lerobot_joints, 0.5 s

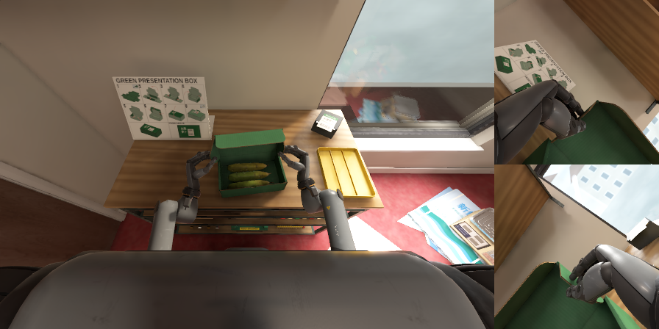R joints -21 6 1 103 140 -33 -45, 504 -147 972, 54 82 17, 79 -57 22, 13, tips 17 27 125, 24 56 125, 6 56 124, -13 52 122. L joints -29 0 0 109 140 -33 -54, 476 138 974, 63 -76 14, -72 -64 -26, 9, tips 17 -31 124, 24 -56 125, 6 -56 125, -13 -50 121. Torso joints 750. Base. Head 0 58. Camera 118 0 1490, 53 0 -85, 0 -100 0
{"right_j1.pos": -20.7, "right_j2.pos": 5.9, "right_j3.pos": 1.1, "right_j4.pos": 103.0, "right_j5.pos": 139.7, "right_j6.pos": -33.5, "right_j7.pos": -45.1, "right_grip.pos": 13, "right_thumb_x.pos": 17.0, "right_thumb_y.pos": 27.1, "right_thumb_z.pos": 125.2, "right_index_x.pos": 24.3, "right_index_y.pos": 55.9, "right_index_z.pos": 125.5, "right_middle_x.pos": 5.6, "right_middle_y.pos": 56.5, "right_middle_z.pos": 123.6, "right_ring_x.pos": -13.0, "right_ring_y.pos": 51.8, "right_ring_z.pos": 121.6, "left_j1.pos": -28.5, "left_j2.pos": -0.2, "left_j3.pos": 0.0, "left_j4.pos": 108.6, "left_j5.pos": 140.1, "left_j6.pos": -32.7, "left_j7.pos": -54.2, "left_grip.pos": 9, "left_thumb_x.pos": 17.0, "left_thumb_y.pos": -31.2, "left_thumb_z.pos": 124.1, "left_index_x.pos": 24.3, "left_index_y.pos": -56.4, "left_index_z.pos": 125.2, "left_middle_x.pos": 5.6, "left_middle_y.pos": -56.2, "left_middle_z.pos": 125.1, "left_ring_x.pos": -12.8, "left_ring_y.pos": -49.7, "left_ring_z.pos": 121.0, "t1.pos": 750.0, "forward.pos": 0.0, "left.pos": 0.0, "turn_left.pos": 0.0, "pan.pos": 0.0, "tilt.pos": 58.1}

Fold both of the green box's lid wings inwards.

{"right_j1.pos": -19.2, "right_j2.pos": 8.4, "right_j3.pos": -0.9, "right_j4.pos": 102.4, "right_j5.pos": 138.4, "right_j6.pos": -34.5, "right_j7.pos": -43.2, "right_grip.pos": 50, "right_thumb_x.pos": 17.0, "right_thumb_y.pos": 15.2, "right_thumb_z.pos": 123.3, "right_index_x.pos": 26.6, "right_index_y.pos": 79.6, "right_index_z.pos": 123.6, "right_middle_x.pos": 5.6, "right_middle_y.pos": 81.8, "right_middle_z.pos": 124.2, "right_ring_x.pos": -15.2, "right_ring_y.pos": 78.6, "right_ring_z.pos": 120.7, "left_j1.pos": -26.6, "left_j2.pos": 2.9, "left_j3.pos": -1.9, "left_j4.pos": 108.0, "left_j5.pos": 138.7, "left_j6.pos": -32.8, "left_j7.pos": -51.7, "left_grip.pos": 55, "left_thumb_x.pos": 17.0, "left_thumb_y.pos": -13.3, "left_thumb_z.pos": 123.5, "left_index_x.pos": 26.9, "left_index_y.pos": -84.3, "left_index_z.pos": 122.9, "left_middle_x.pos": 5.6, "left_middle_y.pos": -83.7, "left_middle_z.pos": 123.2, "left_ring_x.pos": -15.0, "left_ring_y.pos": -74.2, "left_ring_z.pos": 120.7, "t1.pos": 749.9, "forward.pos": 0.0, "left.pos": 0.0, "turn_left.pos": 0.0, "pan.pos": 0.1, "tilt.pos": 58.1}
